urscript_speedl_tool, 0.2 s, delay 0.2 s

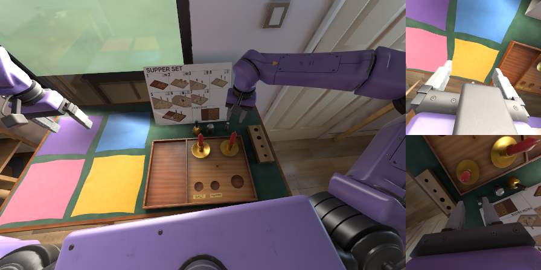R 130 429 354, 0 100 0, -98 0 21, 40. L -437 364 264, 0 100 0, 99 0 14, 94. Base. Head -8 58. Camera 629, 0 85 53, 100 0 0

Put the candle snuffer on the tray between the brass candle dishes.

speedl(in_tool([-0.094, 0.041, 0.065, -0.01, -0.02, 0.52]), a=5) # right
rq_move(147) # right
speedl(in_tool([0.000, 0.000, 0.000, 0.00, 0.00, 0.00]), a=5) # left
rq_move(0) # left
set_base([0.000, 0.000, 0.00])
set_head([0.00, 0.00])
